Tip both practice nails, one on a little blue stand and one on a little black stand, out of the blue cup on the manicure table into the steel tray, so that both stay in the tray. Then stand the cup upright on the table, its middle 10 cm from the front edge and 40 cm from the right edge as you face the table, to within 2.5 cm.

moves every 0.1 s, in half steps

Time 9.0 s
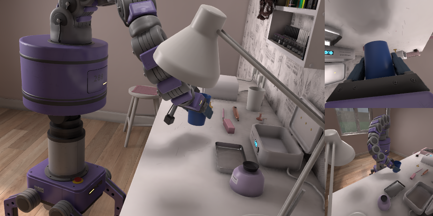C520 R542593503549559565419502559070e483510486

R519498428466498516500
R520500429466498516500
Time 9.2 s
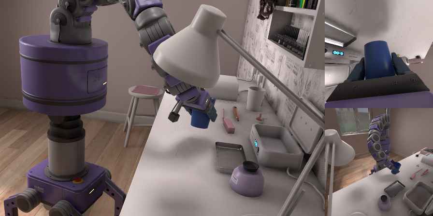C520 R544594495544569557418504558070e487506486

R519500430465500515500
R518498429465500515500
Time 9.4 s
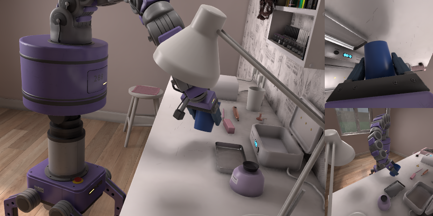C520 R546594488540578549418506557070e491504487

R518498429465498515500
R519502430465498515500
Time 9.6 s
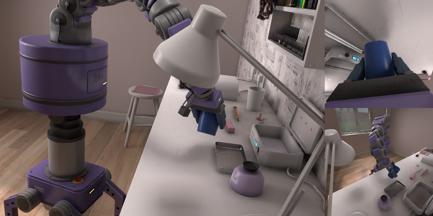C520 R548594480535585539417509555070e494503488

R520500429465498515500
R517500432465498515500
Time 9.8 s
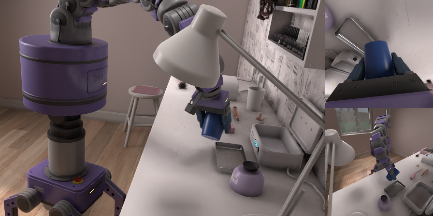C520 R551595472529591528416511553070e499503490

R516502433465498515500
R516504436465500515500
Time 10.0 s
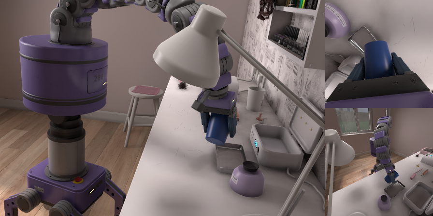C520 R553595465524596517415513551070e503504492

R514504437465500515500
R516502439465498515500
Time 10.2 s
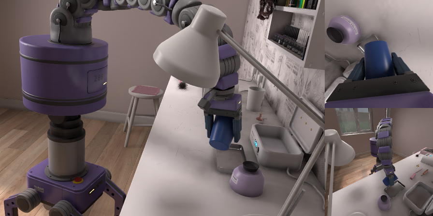C520 R554596458519598505414514549070e507507494

R509504452472498514500
R508502467479498510500
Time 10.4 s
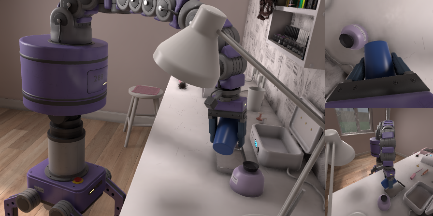C520 R556597452513599495413514547070e510511496

R504498483487500503500
hold
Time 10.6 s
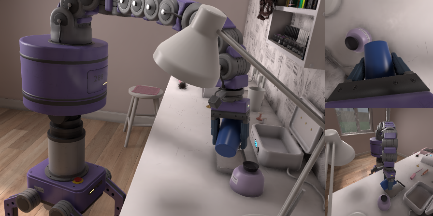C520 R556597450512599490413515546070e512513497

hold
hold
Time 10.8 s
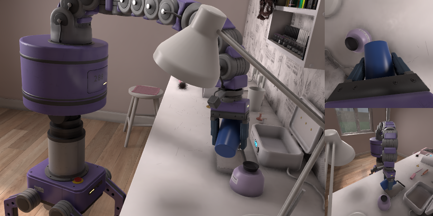C520 R556597450512599489413516546070e512513497

R498502501494500502500
R497510500487500506500
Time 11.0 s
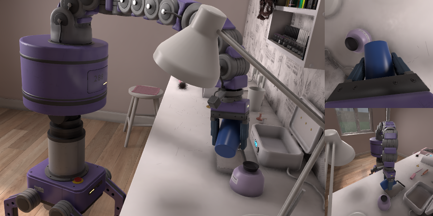C520 R556598450511599488413516546070e512513498

R498518501478500511500
R497522500469500513500
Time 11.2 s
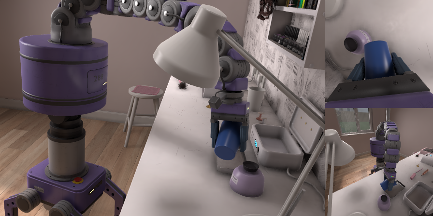C520 R556600450508598481412515545070e514515502

R498522501463500516500
R501518504462500514500
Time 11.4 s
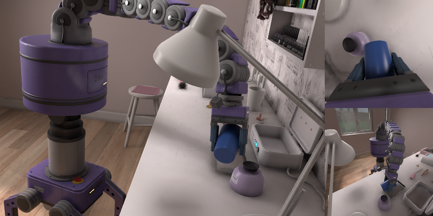C520 R556604450502595469411516543070e518519509

R501514504462500514500
R501512504465498515500e527558564
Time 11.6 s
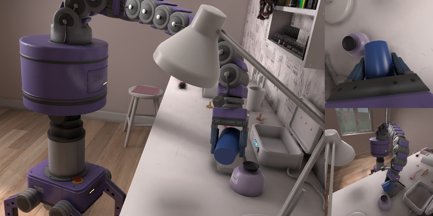C520 R556606450497590457410517540070e520525517

R501506504472500511500e521542545
R501502504481500509500
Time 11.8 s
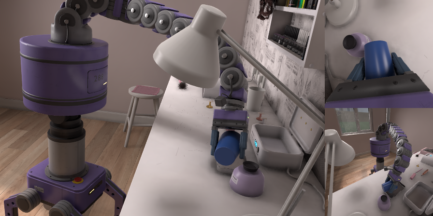C520 R557607450494585447409517538070e522529523

R497500503487500506500e510528521
R498500501488500505500e509518516
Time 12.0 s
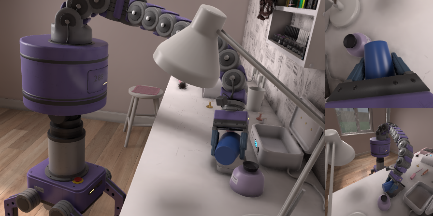C520 R556607450491582443409516538070e523532525

R500496503490500504500
R497494503490500504500e508512512
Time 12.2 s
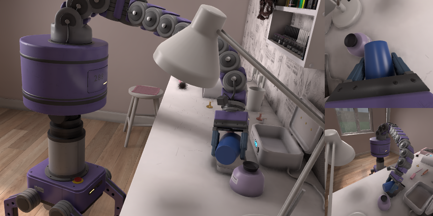C520 R557608451490579440408517537070e524533527

R497492500491500502500
R499492498491500502500e507508508
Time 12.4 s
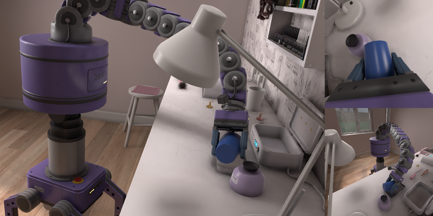C520 R557607451489577437408517536070e525533528

R499494496493500504500e507512502
R498492494493500504500e507508499
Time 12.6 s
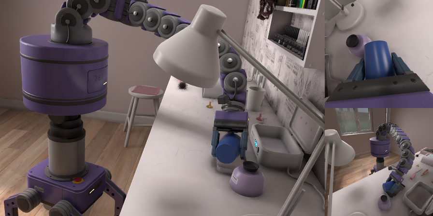C520 R557607450488575435408517536070e525534529

R498492491493500504500e506508498
R498494491491500502500e504512502
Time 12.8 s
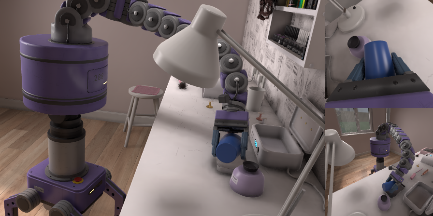C520 R557606449487573433408516535070e526534529

R498490491491500502500e504514502
R498492491491500502500e504516502
